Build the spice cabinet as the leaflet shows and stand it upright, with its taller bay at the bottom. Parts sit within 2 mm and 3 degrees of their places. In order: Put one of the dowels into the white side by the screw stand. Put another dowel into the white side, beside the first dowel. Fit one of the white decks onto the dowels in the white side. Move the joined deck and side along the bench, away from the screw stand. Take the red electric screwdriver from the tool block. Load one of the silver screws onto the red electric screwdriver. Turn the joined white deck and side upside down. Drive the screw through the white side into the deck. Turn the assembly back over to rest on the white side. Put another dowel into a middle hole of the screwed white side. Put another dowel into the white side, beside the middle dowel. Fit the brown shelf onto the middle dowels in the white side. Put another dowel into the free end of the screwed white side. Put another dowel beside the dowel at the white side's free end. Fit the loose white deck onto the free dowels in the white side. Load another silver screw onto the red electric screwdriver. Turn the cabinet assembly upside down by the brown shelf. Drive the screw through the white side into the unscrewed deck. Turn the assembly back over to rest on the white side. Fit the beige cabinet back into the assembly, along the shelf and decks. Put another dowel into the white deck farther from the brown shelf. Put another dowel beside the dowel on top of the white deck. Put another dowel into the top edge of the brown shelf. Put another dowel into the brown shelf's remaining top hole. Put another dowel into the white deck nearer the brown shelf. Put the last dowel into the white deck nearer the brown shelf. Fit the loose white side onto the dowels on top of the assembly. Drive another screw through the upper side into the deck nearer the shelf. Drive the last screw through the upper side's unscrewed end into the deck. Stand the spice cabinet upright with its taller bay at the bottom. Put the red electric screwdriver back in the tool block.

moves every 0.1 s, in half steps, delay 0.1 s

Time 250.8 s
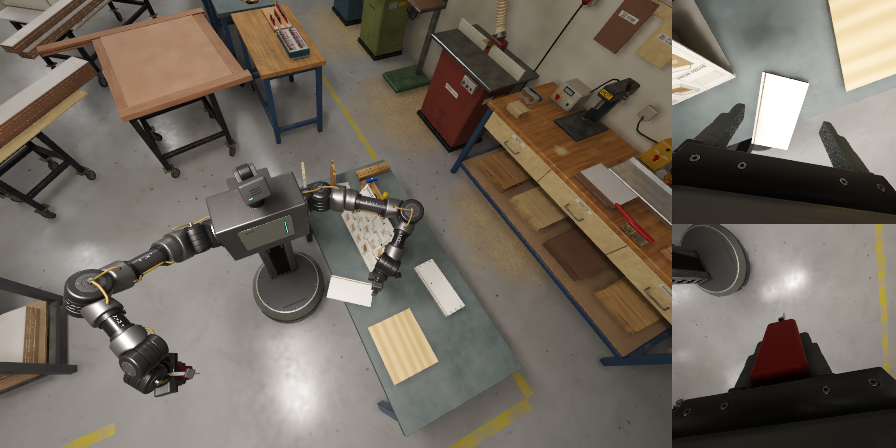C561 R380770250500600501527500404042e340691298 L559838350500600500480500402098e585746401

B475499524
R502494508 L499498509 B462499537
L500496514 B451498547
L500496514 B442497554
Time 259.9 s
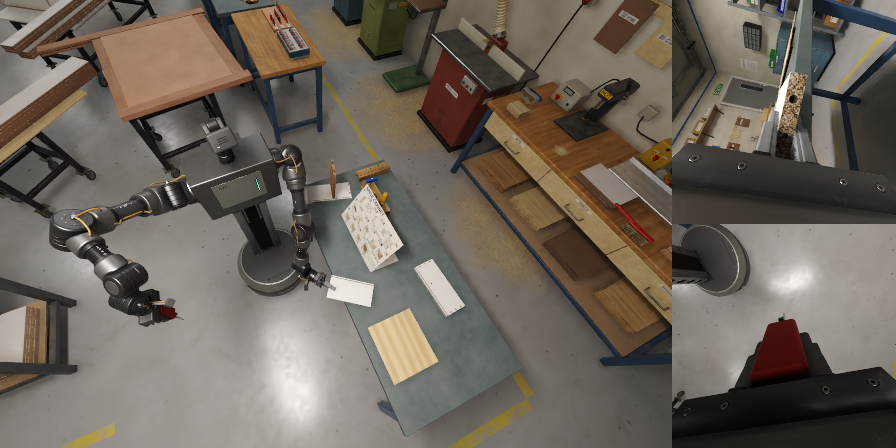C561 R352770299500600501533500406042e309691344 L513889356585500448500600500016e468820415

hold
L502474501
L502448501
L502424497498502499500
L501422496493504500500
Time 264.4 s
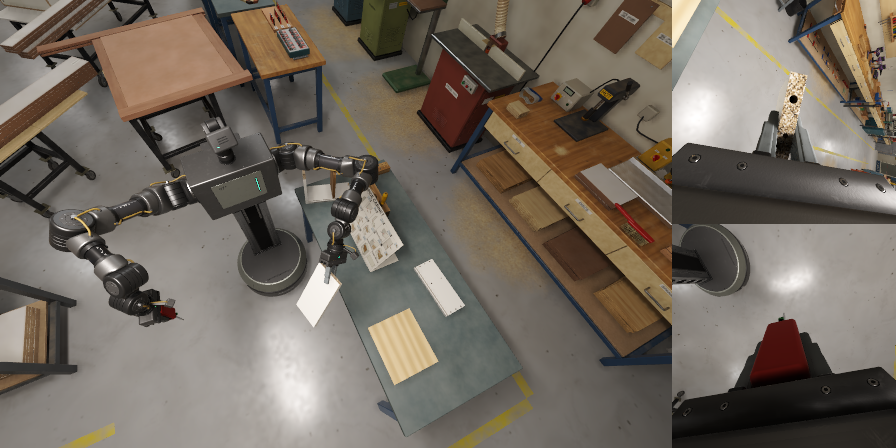C561 R352770299500600501533501406042e309691344 L502769331483564425433437461016e539727440

hold
L499498502499500502500
B499500503
B496500511
L500496503 B492500523
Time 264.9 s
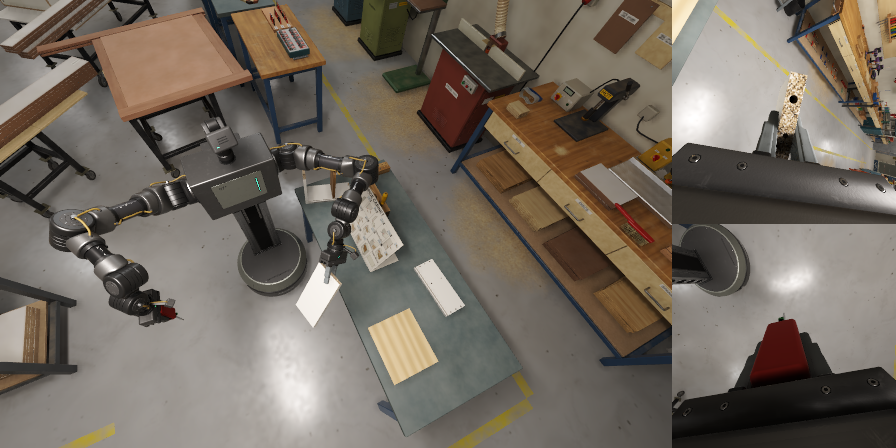C561 R352770299500600501533501406042e310691344 L502769331483564425434436461016e539728442

L503496507 B488500536
R504494508 L504494511 B483499549
B480499559
R505494507 L502496510 B476499567
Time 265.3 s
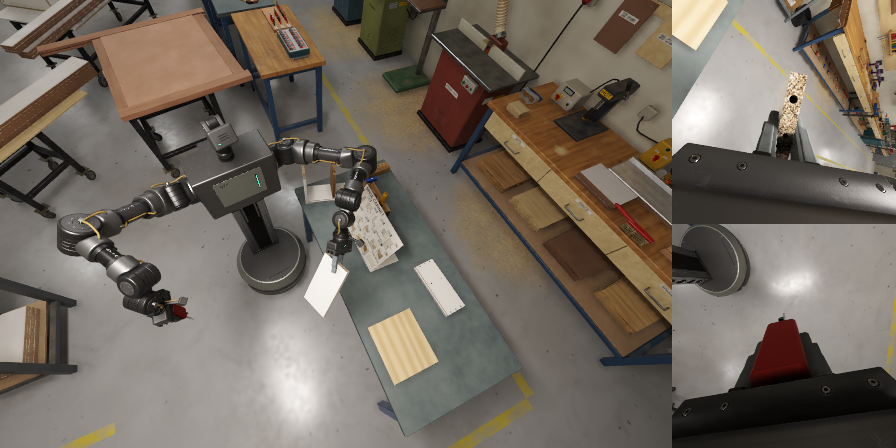C561 R368771301500600501544501410042e323691340 L513769350492564424439436453016e536728467

L499496507499500501500 B475498572
L497496503 B472498579
B472498581
B471498581
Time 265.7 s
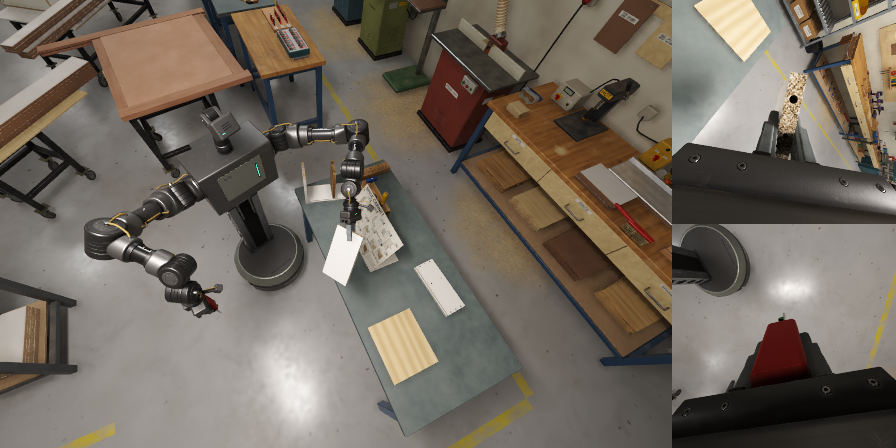C561 R397770309500600501562501421042e344691338 L528769388508564424450436441016e525728509

B472498580
B473498577
B475498571
B478498564
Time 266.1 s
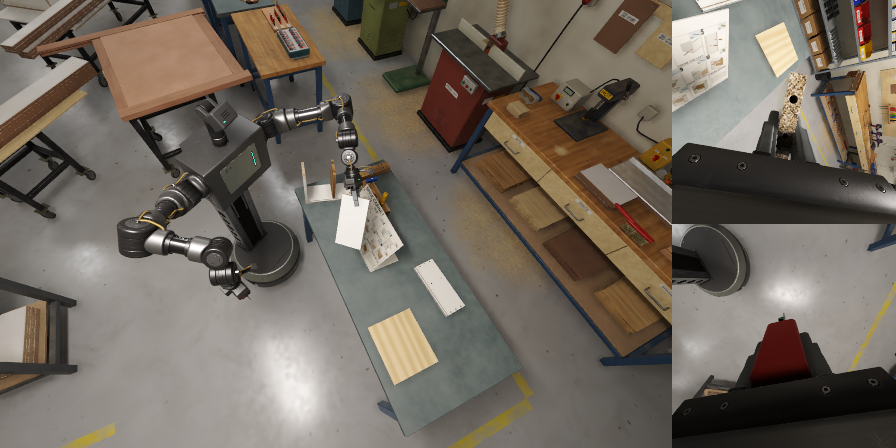C561 R424770326500600501578501437042e366691341 L534769432525564427465436432016e505728548

B481499554
B484499543
R497498497 L499498496 B488499532
L498498494 B493499521
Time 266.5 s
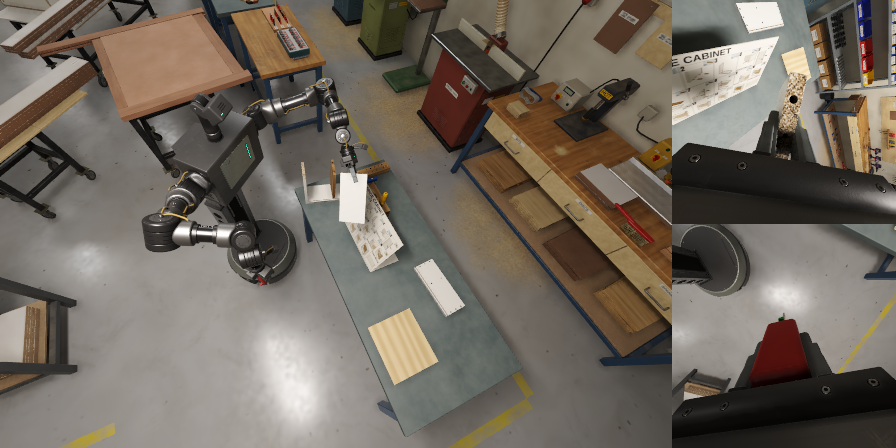C561 R440770340500600501587500450042e379691345 L532769463536564432476436427016e488728569

R497498497 B498500508
R499500494 L501498494
hold
hold
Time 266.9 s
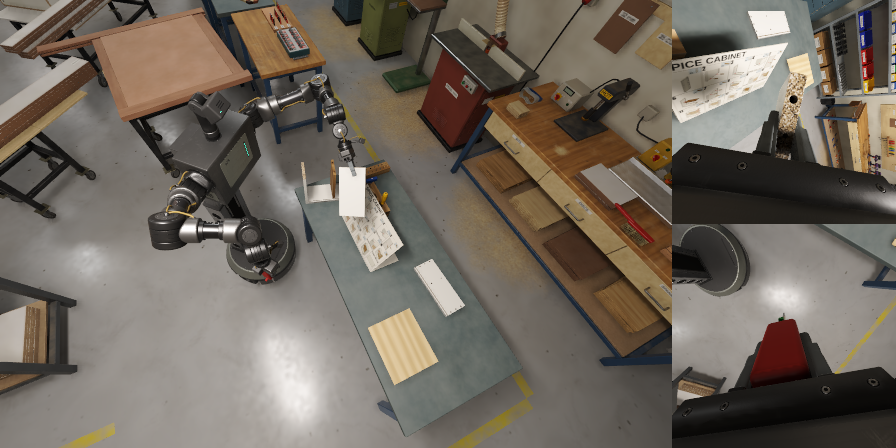C561 R441770341500600501587501452042e379691345 L532769464537564433477436427016e487727570

hold
hold
hold
hold
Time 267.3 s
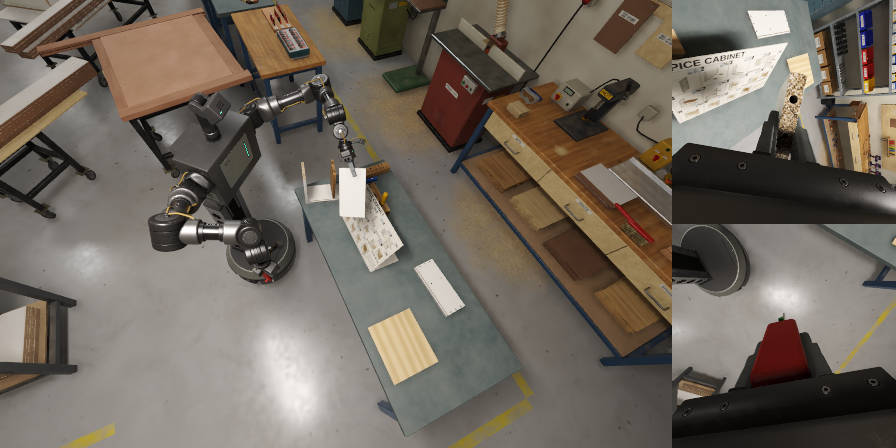C561 R441770341500600501587500452042e380691345 L532769464537564433477436427016e487727570

hold
hold
hold
L484494512501486506500
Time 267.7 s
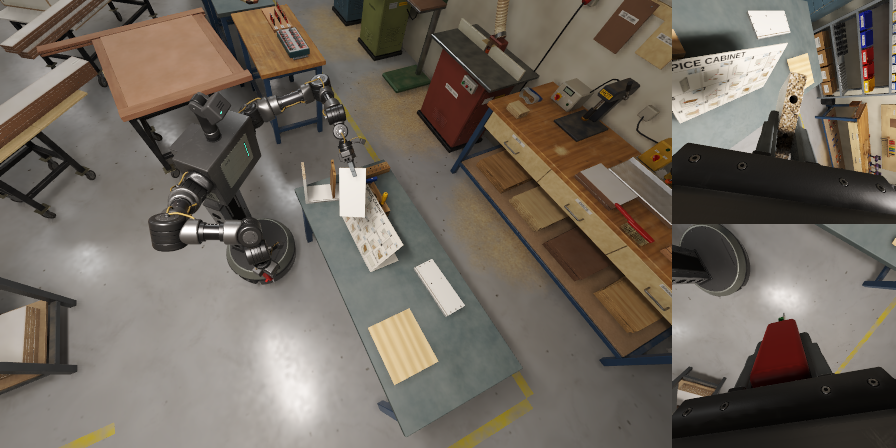C561 R442770340500600501587501452042e380691345 L532769464537564433477436426016e487727570

L472494521505472511500
L461490528508462515500
L455490529508460517500
L455488529508458517500
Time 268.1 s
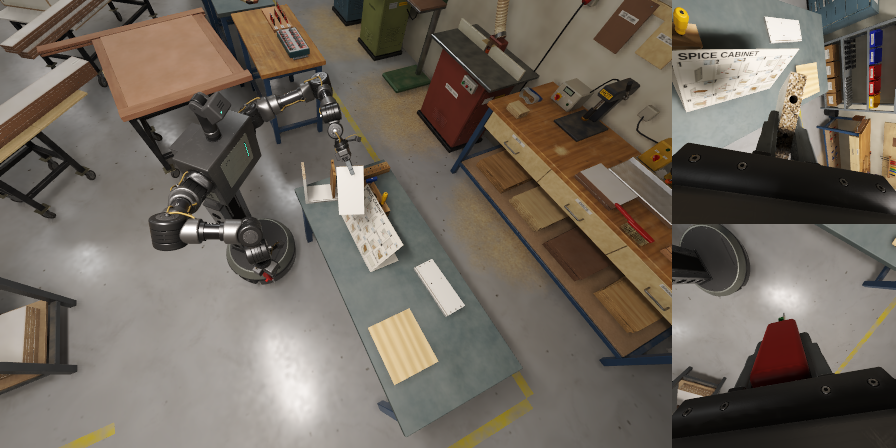C561 R442770341500600501587501452042e380691345 L527768468544570444496439421016e486721567

L456490531508456517500
L459494534508456519500e486436458
L462500538508456519500e478426460
L469508544510456518500e473426463
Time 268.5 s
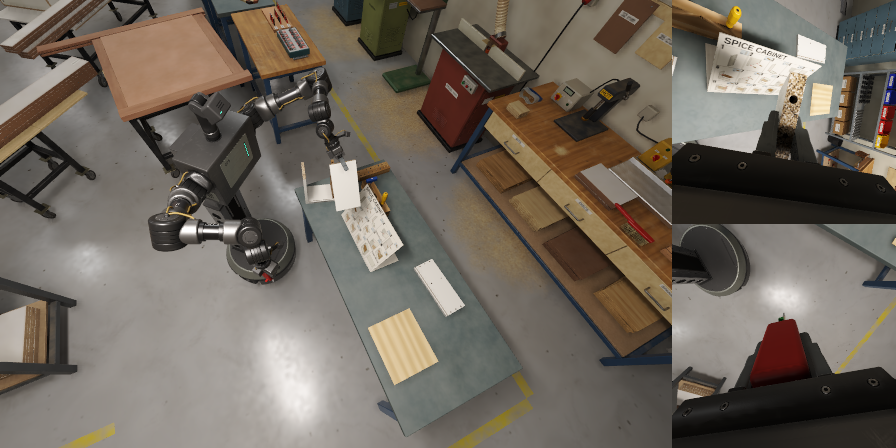C561 R442770341500600501587501452042e380691345 L519767474549579462527445421016e483709560

L477518553510456516500e471434466
L491532560510456516500e476448475
L503542565508456517500e483464479
L511552571508456519500e492484483
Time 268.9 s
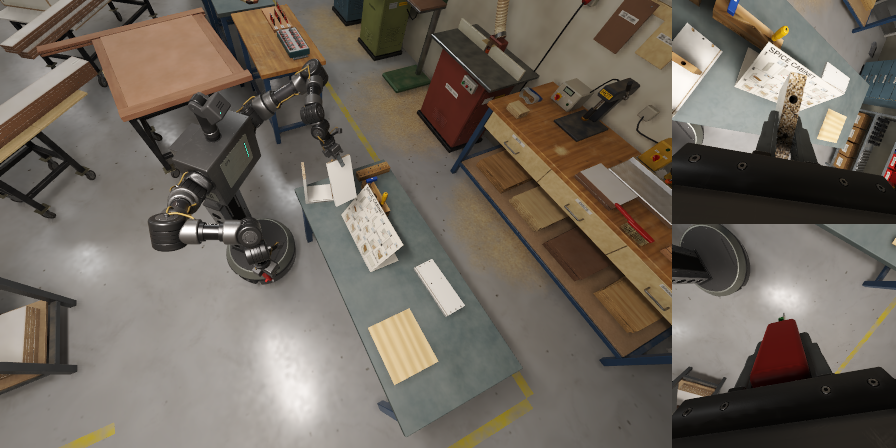C561 R441770340500600501587500452042e380691345 L515774486547587486559457432016e479698554

L515556574508456519500e499494486
L520562576508456519500e507510486
L519562574510458516500
L518562570509460514500
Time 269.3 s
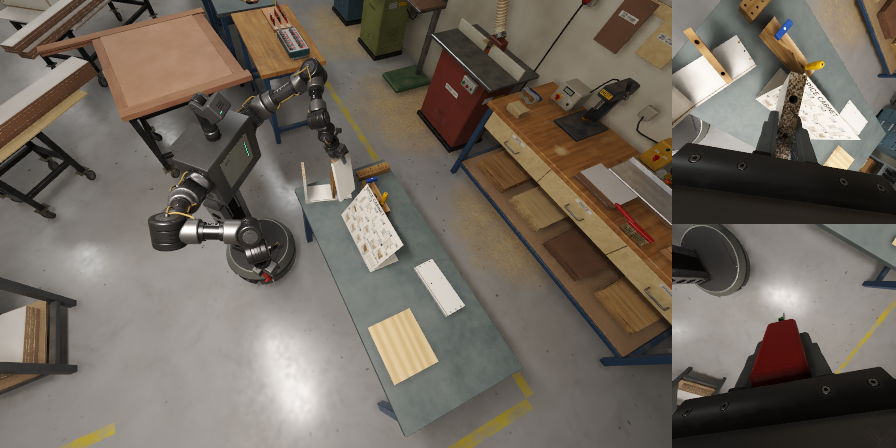C561 R442770341500600501587500452042e380691345 L519784499538592502579469448016e480700552

L520560567509460514500
L522558561508462515500
L523558556508464515500
L525558554507464513500
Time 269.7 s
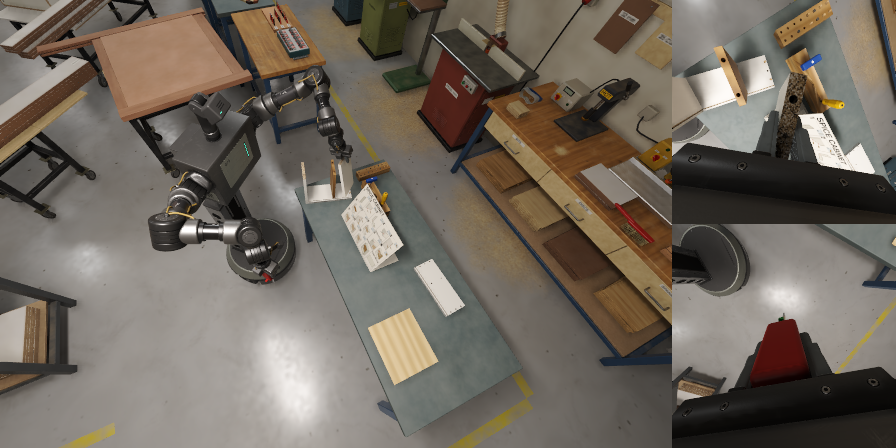C561 R442770341500600501587500452042e380691345 L523797511525595517593481470016e485708551

L524558552507464513500
L524558552507464513500
L524558552509464514500e521548468
L526558551509466512500e520548462
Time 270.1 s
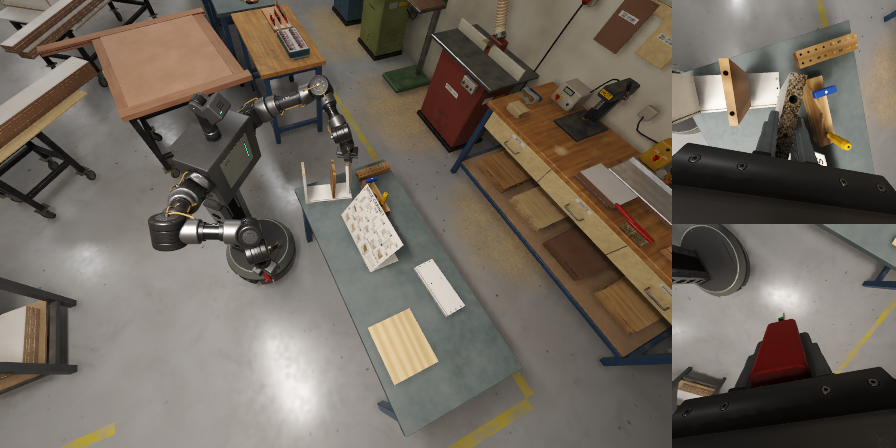C561 R442770341500600501587500452042e380691345 L528809522510596527599491493016e489718547

L525558547507466513500e519556465
L519556537506474509500
L510554524503484505500
L505550511502494501500
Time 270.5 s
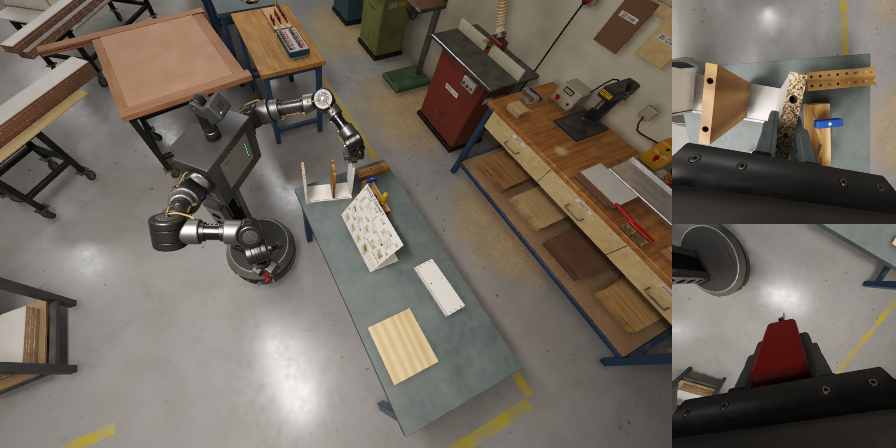C561 R442770341500600501587501452042e380691346 L533821530495594533599500514016e493729541

L499542504
L498524500
L498508499
hold
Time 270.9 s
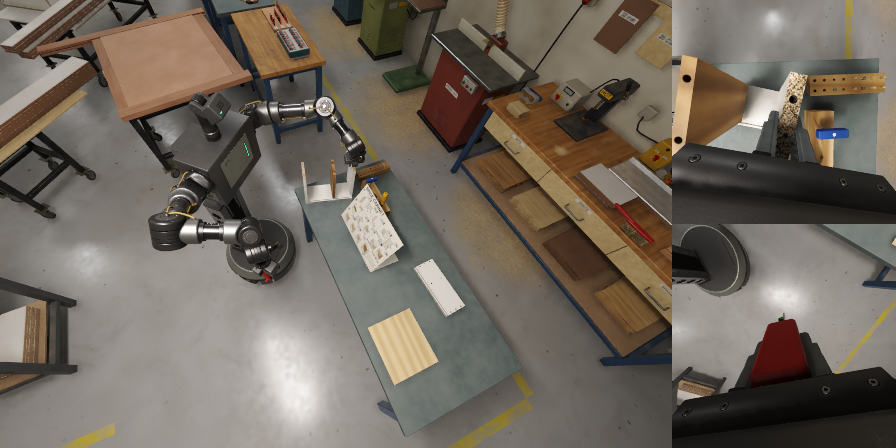C561 R442770341500600501587500452042e380691346 L533829531495594533599500515016e493734540

hold
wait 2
L500498498
L500502498
L500506498
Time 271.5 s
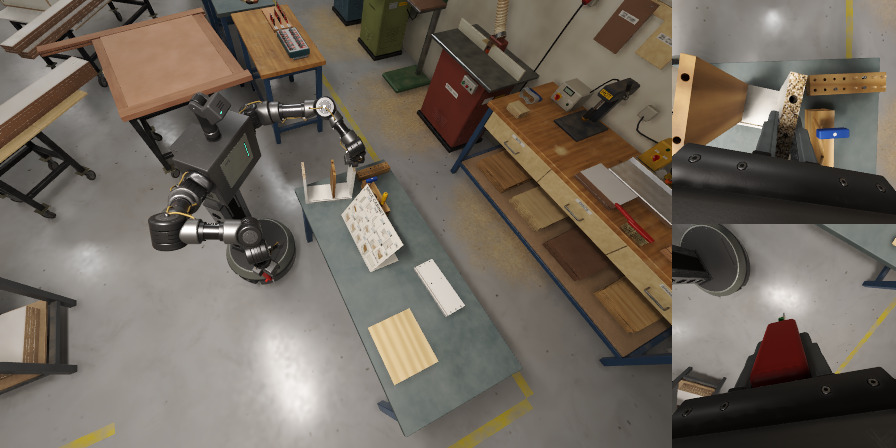C561 R442770341500600501587501452042e380691346 L533829531495594533599500515016e494734539

L500508500
L500510500
L498510500
L498510500
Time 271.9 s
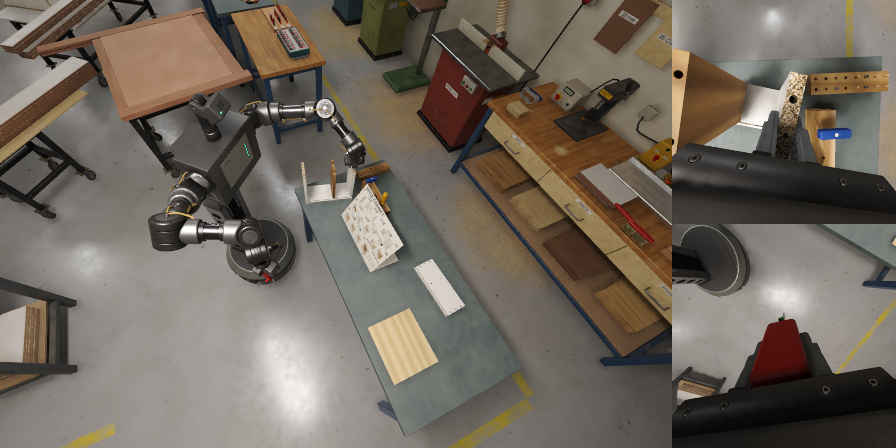C561 R442770341500600501587501452042e380691346 L533832531495594533599500516016e494736539

L498508500
L498512500
L498514500500500500500
L500516500
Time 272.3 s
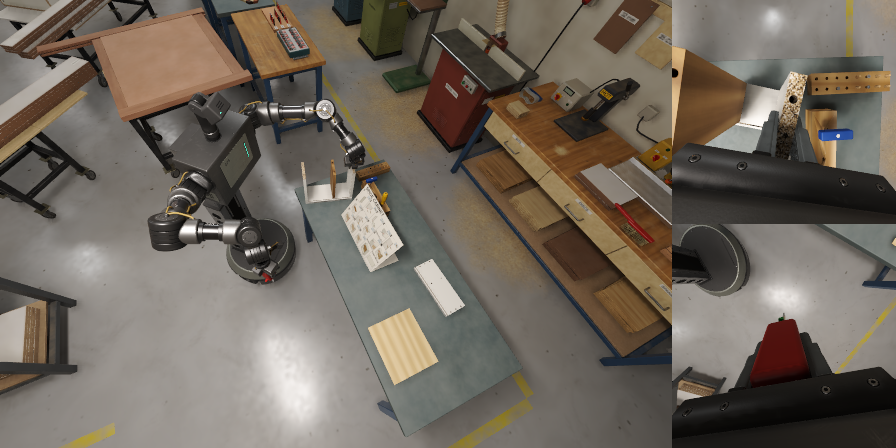C561 R441770341500600501587500452042e380691345 L533833531495594533599500516016e494737539

L500516500
L500518500
L498520500
L500524500
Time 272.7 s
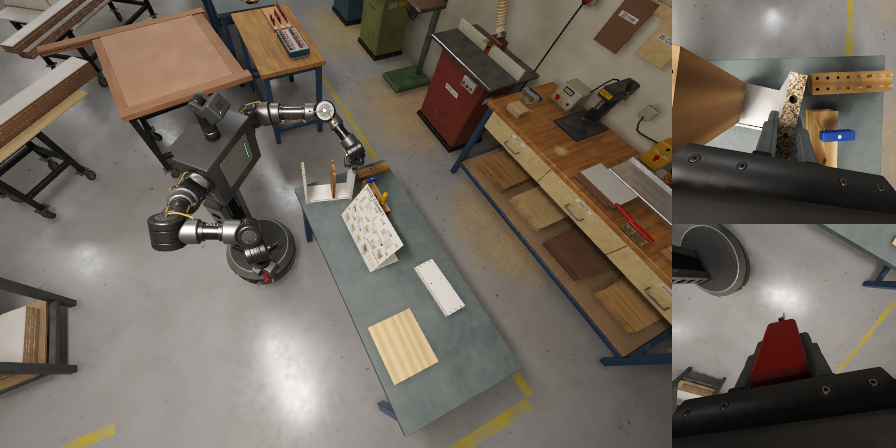C561 R441770341500600501587500452042e380691345 L533834531495594533599500516016e494738538

L500522502
L502498501
L500496502
hold
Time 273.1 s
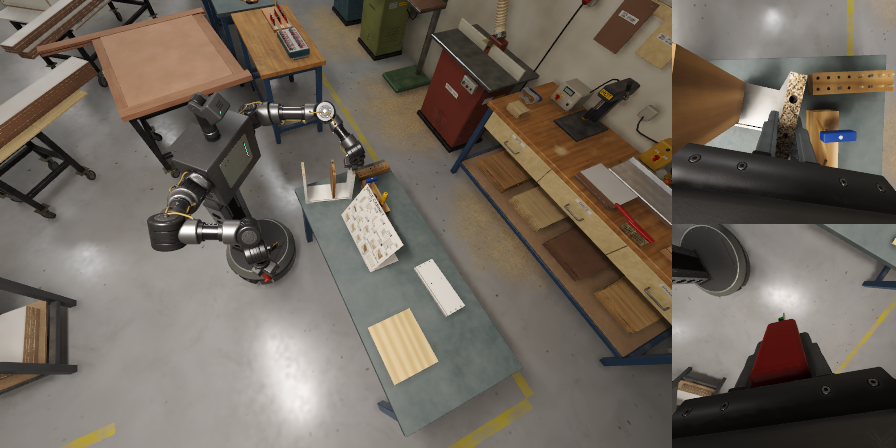C561 R442770341500600501587501452042e379691345 L534835531494594533599500516016e494739538

hold
hold
hold
L500498500500500500510
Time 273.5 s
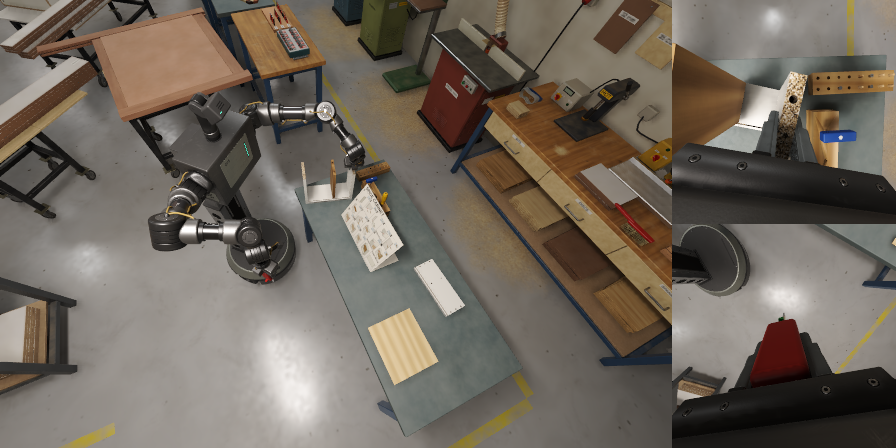C561 R441770341500600501587500452042e379691346 L533835531495594533599500516016e494739538

L498498500500500500505
hold
hold
L500502500
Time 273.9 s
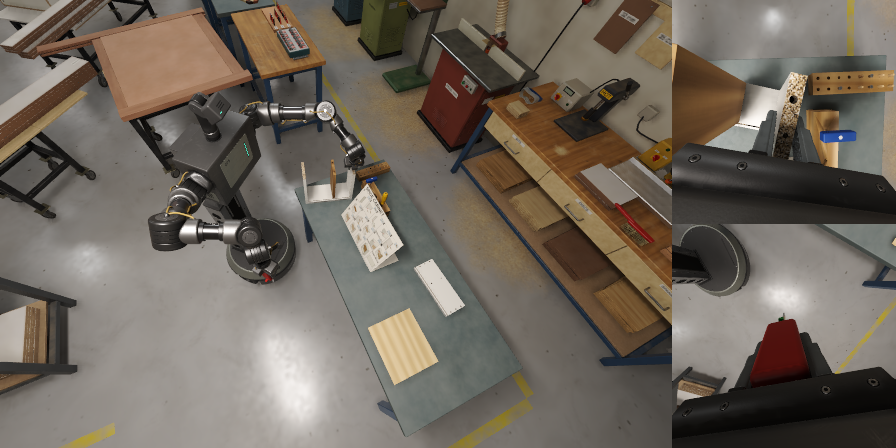C561 R441770341500600501587500452042e380691346 L533835531495594533599500516021e494739538

L500516500
L500528500
L499530502
L500520502
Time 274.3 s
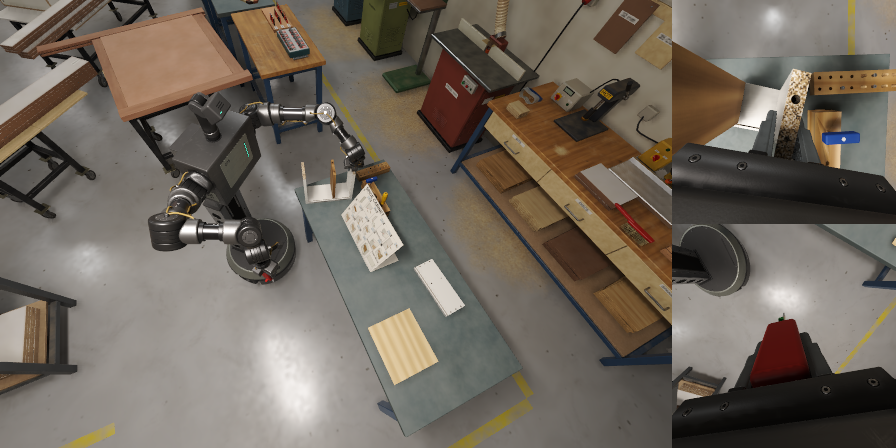C561 R441770341500600501587500452042e380691346 L533839531495594533599500516021e494742538

hold
L498502500
hold
hold
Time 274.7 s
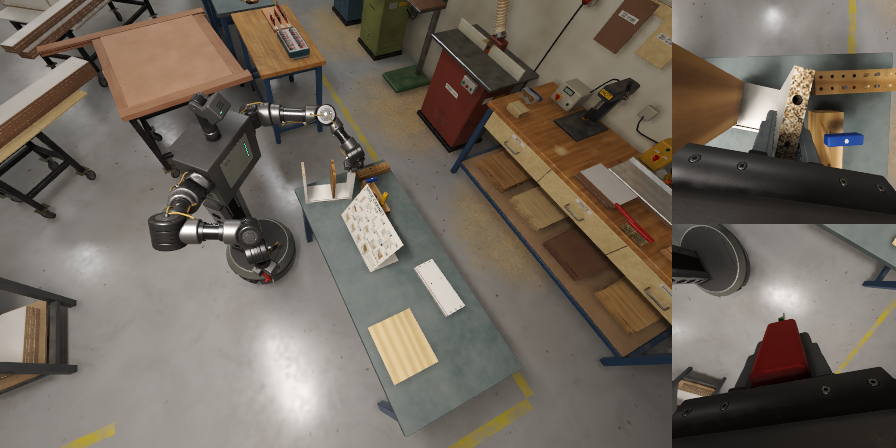C561 R441770341500600501587500452042e380691346 L533840531495594533599500516021e494743538

hold
L500504500
L500510500
L500514500
L500514502
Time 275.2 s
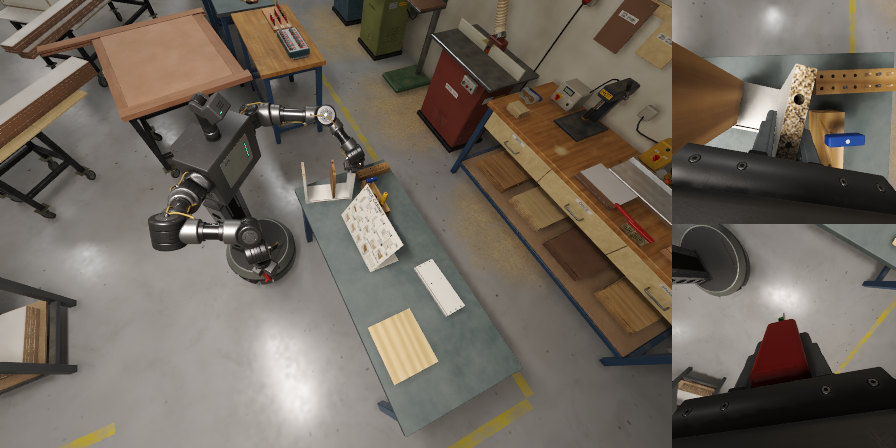C561 R441770341500600501587500452042e380691346 L533842531495594533599500516021e494744537

L500514502
L499516502
L499522502
L499526504
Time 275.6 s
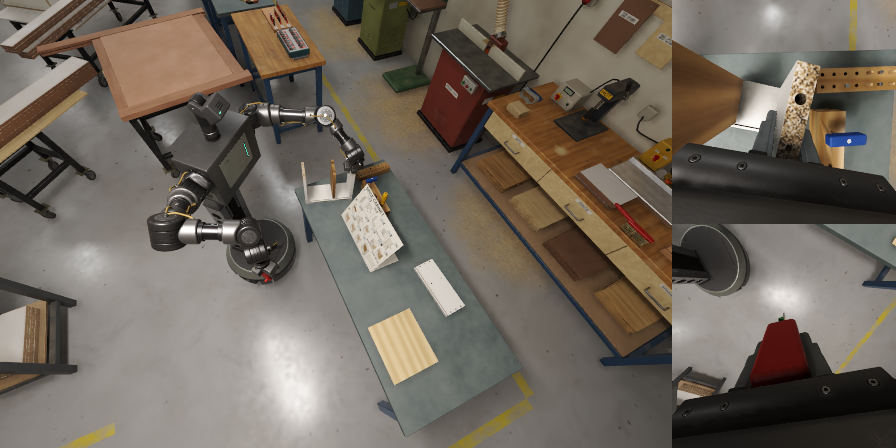C561 R441770340500600501587500452042e380691345 L534843530496595531599499516021e495745538

L497530507
L497532507507500503500
L496534509
L496534509
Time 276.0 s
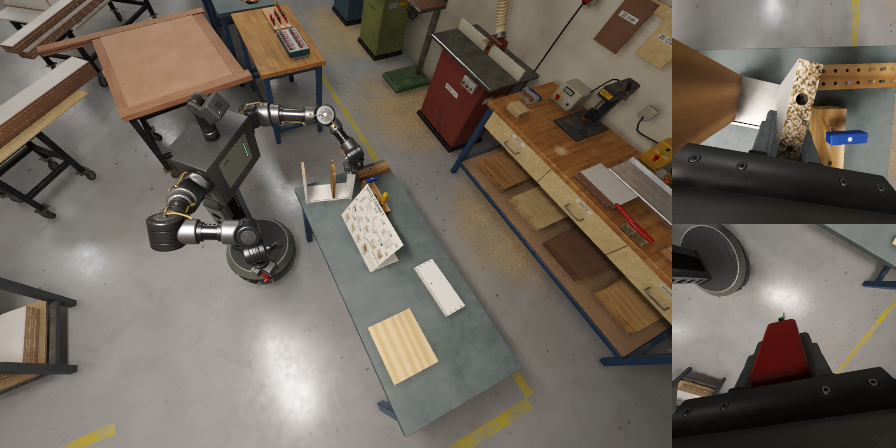C561 R440770341500600501587500452042e380691345 L534844530497596529599499516021e495745539

L496536511
L496538511
hold
L495538514
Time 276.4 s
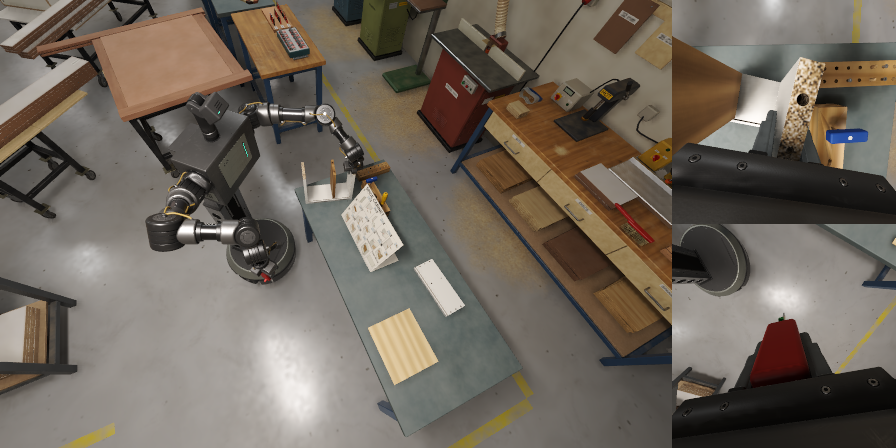C561 R440770340500600501587500452042e380691345 L534844529497596527599498516021e494745540

L495540514
hold
hold
hold
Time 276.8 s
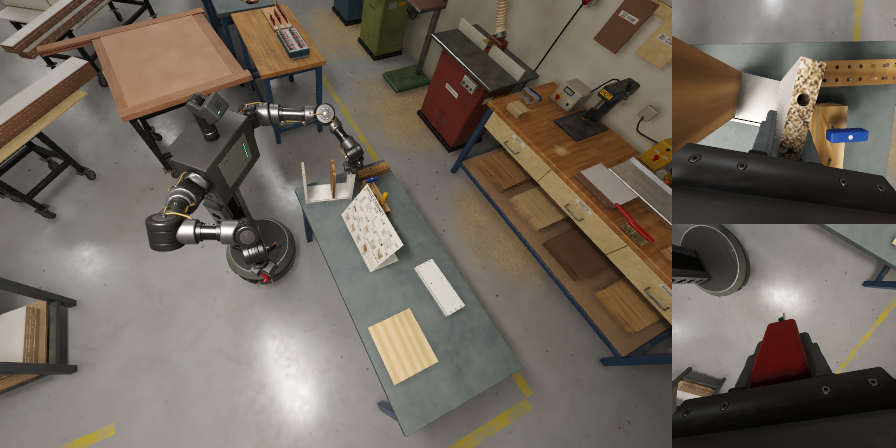C561 R440770340500600501587500452042e380691345 L534844529497597526599498516021e494745541

L495540515
hold
L495542515
hold
hold
hold
L493542516
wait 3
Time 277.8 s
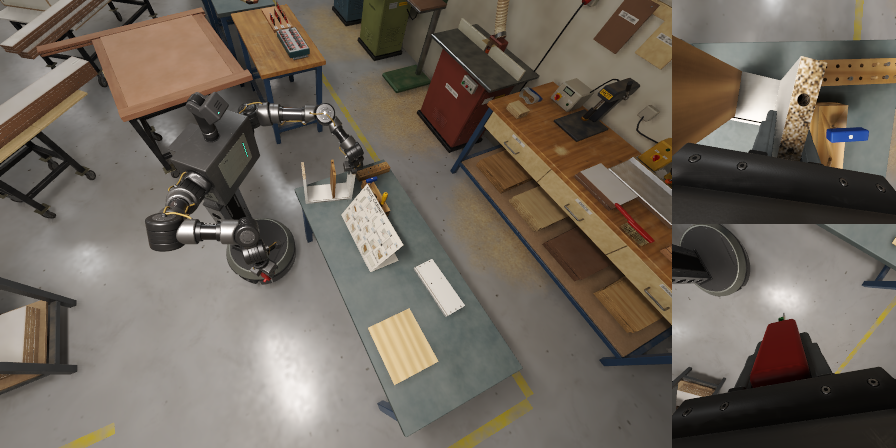C561 R440770340500600501587500452042e380691345 L534844529498597525599498516021e494745541

L495508514520500508512
L496472511520500508514
L501442506
L501420496
L496410493
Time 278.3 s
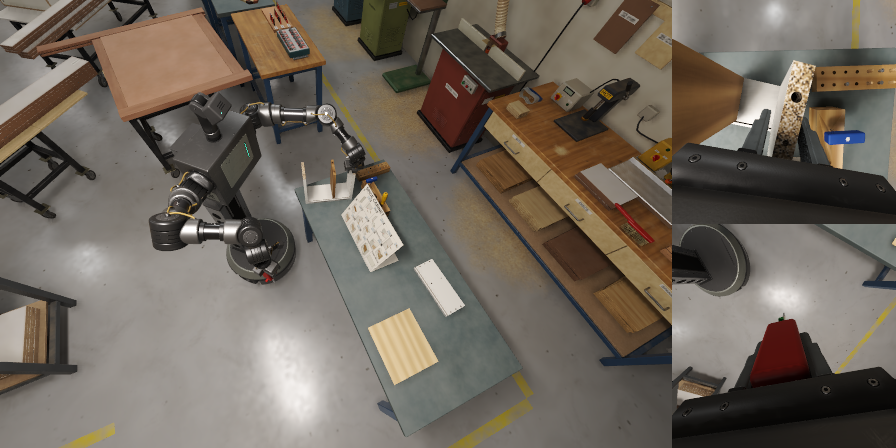C561 R443770341499600501587501452042e380691346 L535836530494594532599500516035e494740538

L494414493
L499432496
L504456499
L504478501
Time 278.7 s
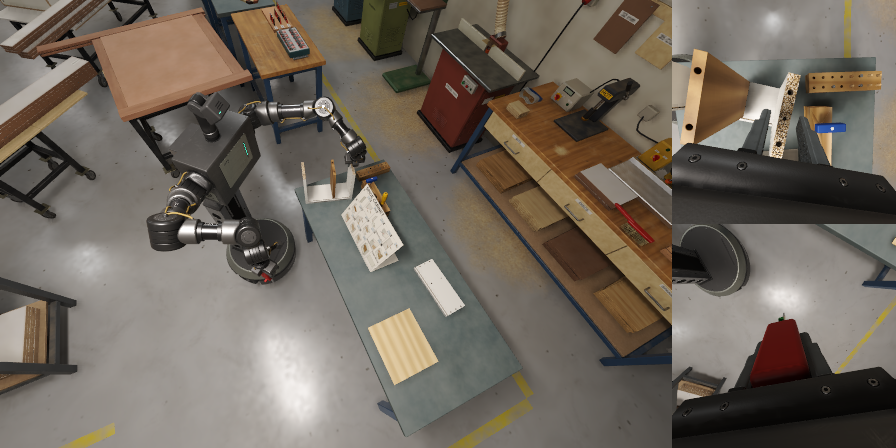C561 R441770340500600501587500451042e379691346 L534822528495594534599500516035e493731537

L502492501500500500500
hold
hold
hold
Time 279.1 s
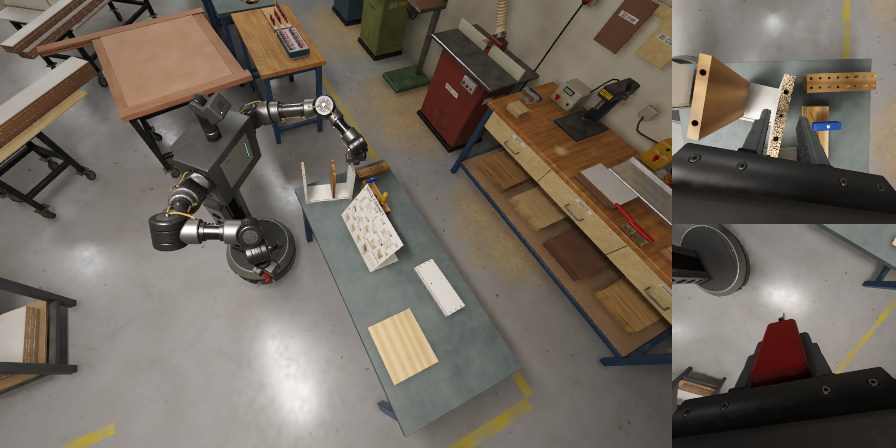C561 R441770341500600501587500452042e380691346 L534820528495594534599500516035e493731538

B498500502
B494500509
B488500520
R497496505 B481499531
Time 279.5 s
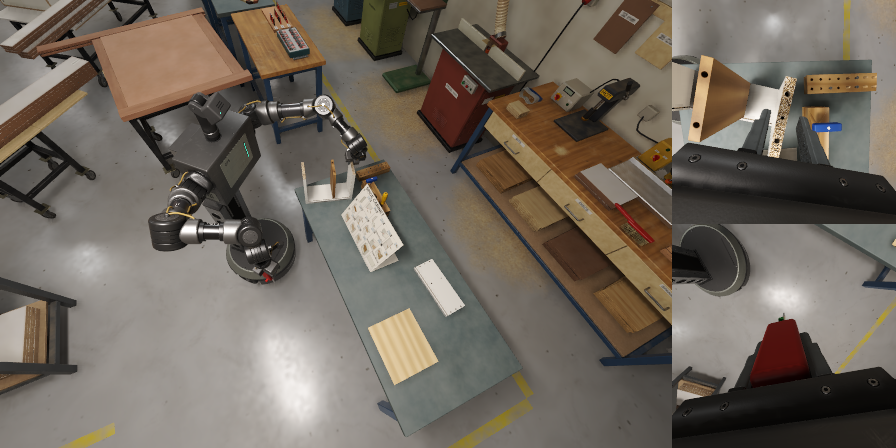C561 R443771343500600501589501454042e381691347 L532821533494594534598500518035e489731541

L493498508 B473499541
R496494509 L494498509 B467499549
R495494507 L495498507 B462498557
R498496502 L496498502 B457497566
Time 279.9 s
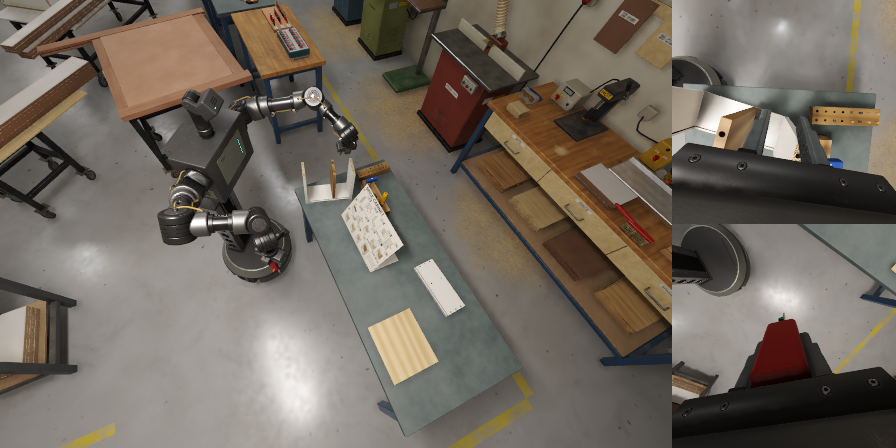C561 R448770357500600501593501464042e387691355 L514820556490594533596500529035e468731562

B453497572
B450497574
R496496502 L496498502 B447496579
B445496583
